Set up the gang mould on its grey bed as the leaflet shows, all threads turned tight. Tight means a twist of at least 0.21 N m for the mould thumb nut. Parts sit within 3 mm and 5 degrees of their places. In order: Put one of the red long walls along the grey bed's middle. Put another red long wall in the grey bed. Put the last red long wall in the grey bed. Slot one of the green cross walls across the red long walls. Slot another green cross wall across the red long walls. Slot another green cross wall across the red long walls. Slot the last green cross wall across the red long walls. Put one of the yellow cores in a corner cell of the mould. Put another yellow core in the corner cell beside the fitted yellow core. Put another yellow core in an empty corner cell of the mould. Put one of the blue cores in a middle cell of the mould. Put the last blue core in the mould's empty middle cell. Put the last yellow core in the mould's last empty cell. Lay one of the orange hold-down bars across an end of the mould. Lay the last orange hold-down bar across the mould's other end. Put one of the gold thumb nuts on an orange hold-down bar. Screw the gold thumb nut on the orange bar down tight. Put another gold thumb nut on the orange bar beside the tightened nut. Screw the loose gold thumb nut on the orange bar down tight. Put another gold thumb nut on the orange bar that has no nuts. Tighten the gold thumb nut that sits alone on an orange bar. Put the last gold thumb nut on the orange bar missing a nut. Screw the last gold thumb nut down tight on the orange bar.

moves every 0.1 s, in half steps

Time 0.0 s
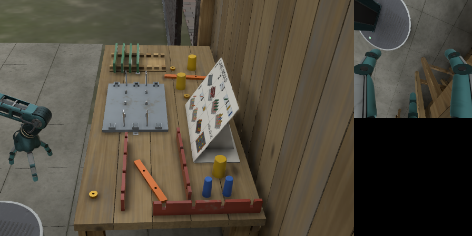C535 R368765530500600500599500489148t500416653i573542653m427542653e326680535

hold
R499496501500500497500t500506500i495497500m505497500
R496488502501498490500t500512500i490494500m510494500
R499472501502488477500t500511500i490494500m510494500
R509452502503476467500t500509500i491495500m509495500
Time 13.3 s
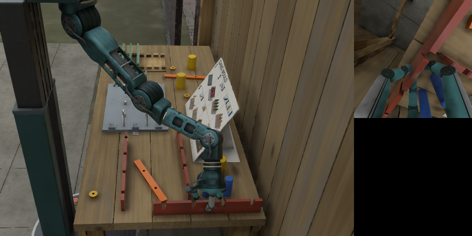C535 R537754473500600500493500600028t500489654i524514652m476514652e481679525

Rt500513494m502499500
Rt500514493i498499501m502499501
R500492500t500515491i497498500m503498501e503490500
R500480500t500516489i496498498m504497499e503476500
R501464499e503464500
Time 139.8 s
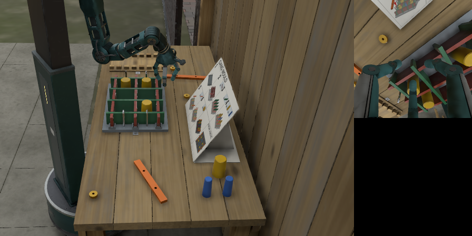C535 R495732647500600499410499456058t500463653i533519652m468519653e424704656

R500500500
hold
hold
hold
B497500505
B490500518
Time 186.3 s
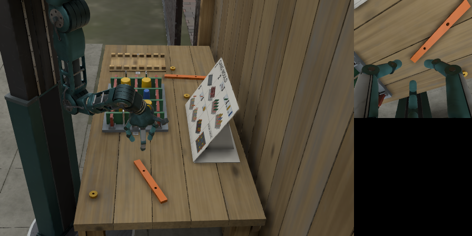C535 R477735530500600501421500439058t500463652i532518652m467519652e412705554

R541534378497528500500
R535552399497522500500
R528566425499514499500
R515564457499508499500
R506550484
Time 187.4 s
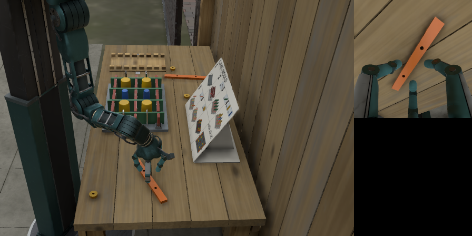C535 R484752509500600501413500451058t500463652i532518652m467519652e422704546

R497510500499502501500
R499516499
R500518500
R500522500
R500524500
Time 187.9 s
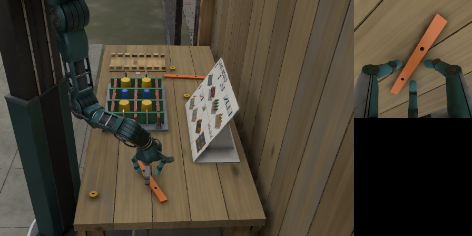C535 R483756509499600500412499452058t500463652i532518652m467519652e421705547

R500522500499500499500
R500518500
R500514500
R500512500
hold
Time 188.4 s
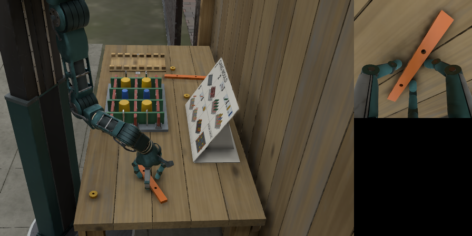C535 R483761509500600499412500452058t500463652i532518652m467519652e421705547

hold
R500500500
R500498500
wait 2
Rt500509500i495497500m506497500
Rt500510502
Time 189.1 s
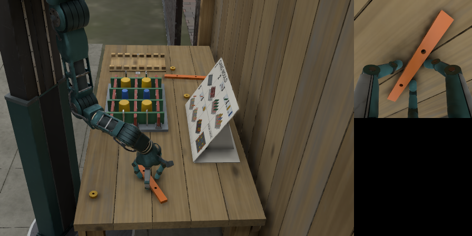C535 R483761509500600499412500452052t500467652i530517652m470518653e421705547

Rt500510502
Rt500512500
Rt500514498
Rt500515497
Rt500516496
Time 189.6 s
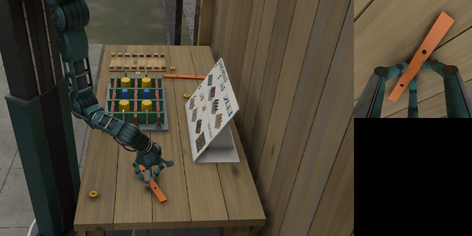C535 R483760509500600499412500452041t500478654i528516653m472516653e421705547

Rt500518494i498499500m502499500
Rt500521491i497498500m503498499
Rt500523489i495497500m505497499
Rt500523488i494496499m506496498
Rt500522488i493496498m507496498
R499500501
R497490503
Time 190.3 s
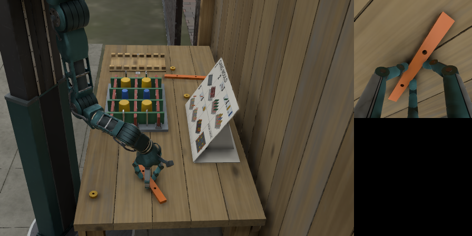C535 R483760509500600499412500452041t500480654i528516653m472516653e421705547

R495476509500498500500
R490468534500492500500
R485464564503482500500
R490460591503472500500
R497456608500464500500
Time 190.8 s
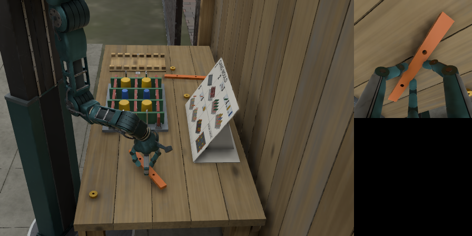C535 R481752522500600500419500441041t500480654i528516653m472516653e415705552

R497456616500458500500
R493456618501454501500
R486458617501452501500
R477458614501452501500
R469458615501450501500
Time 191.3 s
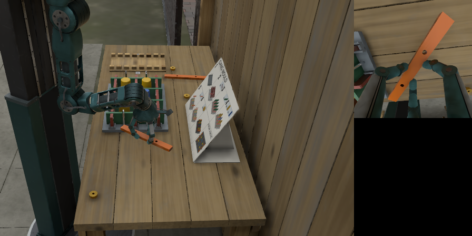C535 R477741554499600499451499413041t500480654i528516653m472516653e408704553

R460460612501448501500
R453462611500446500500
R450466609500448500500
R459474601501452501500
R473484589501460501500
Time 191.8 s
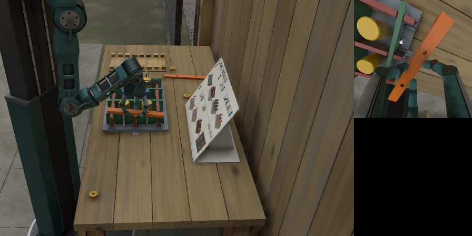C535 R465732583500600497496497400041t500480654i528516653m472516653e409705549

R492504560501476501500
R506518529
R508514510
R503504503
hold
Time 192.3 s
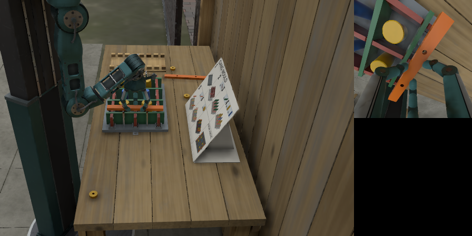C535 R465734591500600497507497400041t500480654i528516653m472516653e412705550

hold
hold
hold
hold
R499498499503498497500
R499500499503498494500
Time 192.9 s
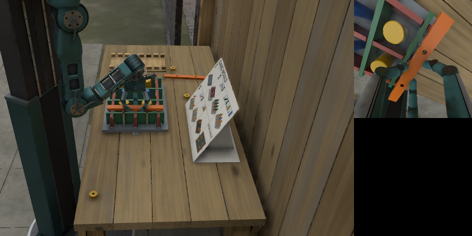C535 R465734591501600499507499400041t500480654i528516653m472516653e412705550

R499504499
R499506501
R500510500
R500512500
R500512500
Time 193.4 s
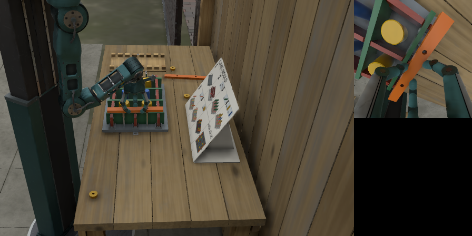C535 R465736591502600499508499400041t500480654i528516653m472516653e410705549

R500510500
R500506500
hold
R499500499
hold
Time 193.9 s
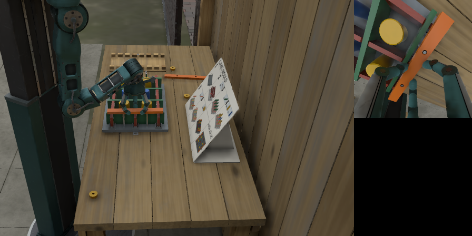C535 R464738591502600499508499400041t500480654i528516653m472516653e409704548

hold
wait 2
R500500500499500501500
hold
R500502500
R500504500
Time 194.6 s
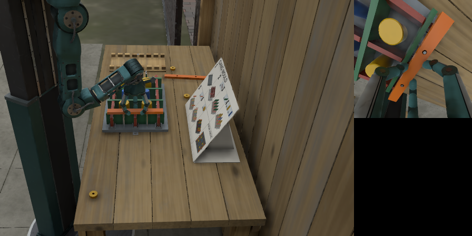C535 R465738591502600498508498400041t500480654i528516653m472516653e409704548

R500506500
R500506500
R500508500
R500510500
R499510501
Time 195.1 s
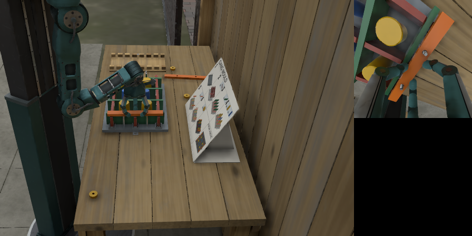C535 R465741591502600498508498400041t500480654i528516653m472516653e409704548

R499508501
R500504500
hold
hold
Rt500501500i499500500m501500500
Rt500499500
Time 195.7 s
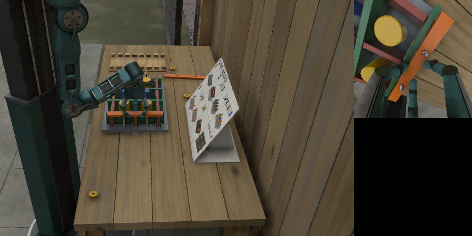C535 R464742591502600498508498400042t500478654i528516653m472516653e408704548

Ri501500500m499501500
R500500500t500500499i502501500m498501500
R500492500t500499499i503501500m497502500
R501482499500502500500t500498500i503502500m497502500
R509468490500508500500t500489499i507504499m493504500
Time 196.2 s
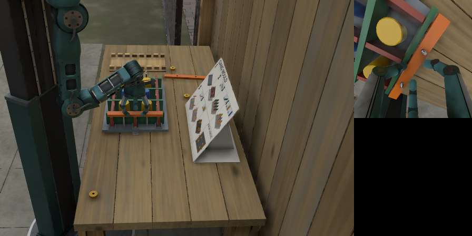C535 R465739591502600498506498400048t500475654i531518653m469518653e409704548

R519462476501514501500t500485499i507504499m493504499
R528466458501522501500t500489498i504502499m496503499
R534474445500530503500t500495499i500500499m500500499
R529484450500526503500i497498500m502499500
R518490465501518501500i496498500m503498500
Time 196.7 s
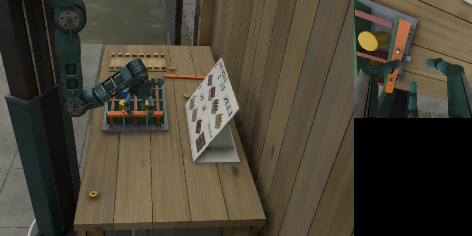C535 R472732579500600500485500401062t500462652i535520652m465520652e412705551

R509496481500510500500m504498500
hold
hold
hold
B499500498
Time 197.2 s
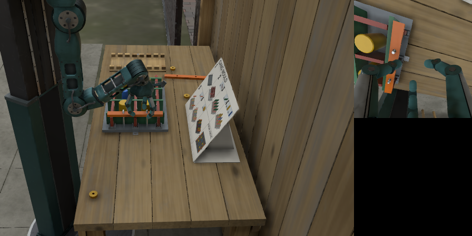C535 R473731578500600500482500402058t500462652i532519652m468519652e412705551

B496500490
B492500478
B487500466
B483501456
R497498500 B479501447
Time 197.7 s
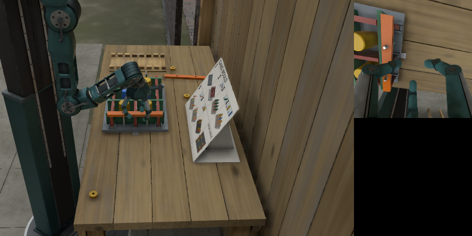C535 R469731572500600500471500404058t500462652i532519652m468519652e407705552

B476501440
R500500500 B474502434
R500500500 B472502427
B471502424
B470502423
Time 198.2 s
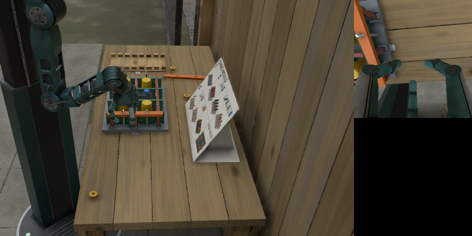C535 R457731561500600500447500415058t500462652i532519652m468519652e392705558

B469502421
B469502423
B471502426
B473502430
B475502436
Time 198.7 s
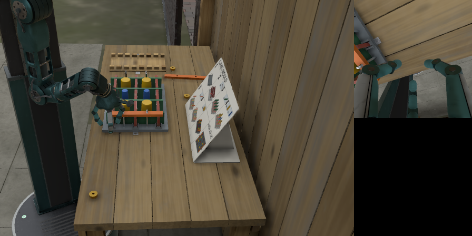C535 R441731553500600500425500434058t500462652i532519652m468519652e378705568

B478502445
B482501454
B485501464
B489501473
B494501484
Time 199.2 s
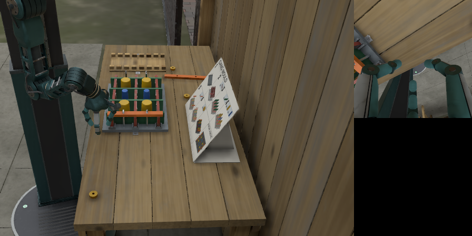C535 R432731551500600500416500445058t500462652i532519652m468519652e372705576

R503500500 B497501494
B494501499
B486501501
R497500503 B476501501
B467500503
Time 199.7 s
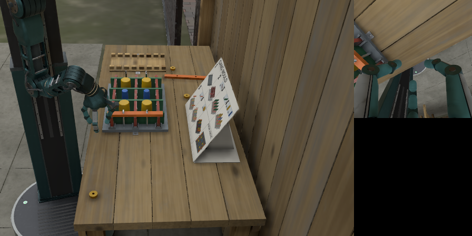C535 R430732557499600501416500446058t500462652i532519652m468519652e369705582

B459500504
B451500503
B445500502
B440500502
B436500502
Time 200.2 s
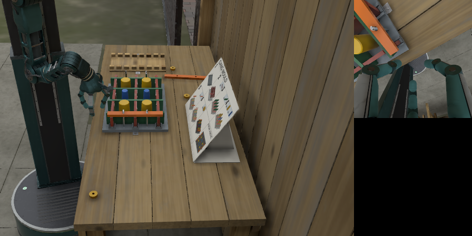C535 R421731585500600500416500446058t500462652i532519652m468519652e361705608

B433500501
B431500502
B431500502
B432500502
B434500501
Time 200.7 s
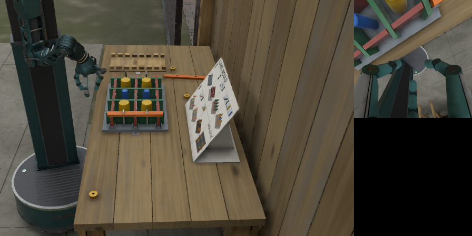C535 R409731621500600500416500446058t500462652i532519652m468519652e349705643

B437500501
B442500501
B448500501
B455500501
B462500501
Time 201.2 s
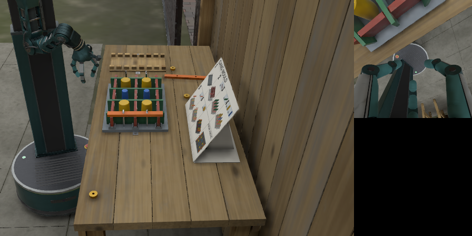C535 R400731649500600500416500446058t500462652i532519652m468519652e339705672

B471500501
B480500501
B489500500
B496500500
B501500503
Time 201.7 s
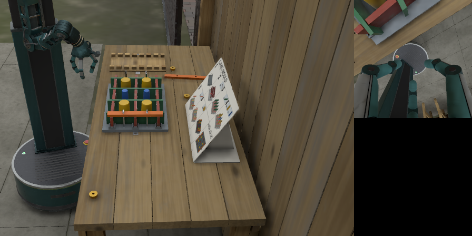C535 R397731656500600500417500445058t500462652i532519652m468519652e336705681

B503500508
B504500513
B504500519
B505500525
R501500501 B507500530
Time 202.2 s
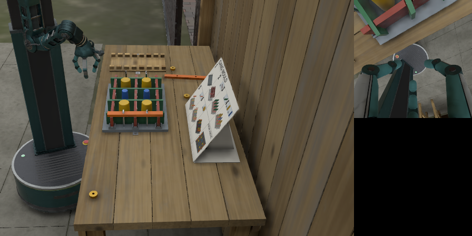C535 R401731658500600500421500439058t500462652i532519652m468519652e338705679

B509500535
B509500540
B510500545
B511500550
B512500555
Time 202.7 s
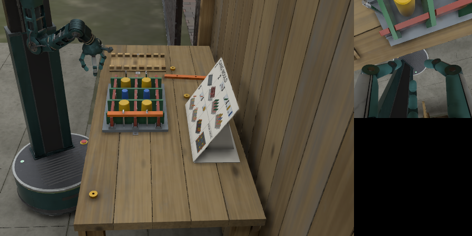C535 R409731665500600500432500427058t500462652i532519652m468519652e343705675

B513500559
B514500562
B515501566
B516501570
B516501572
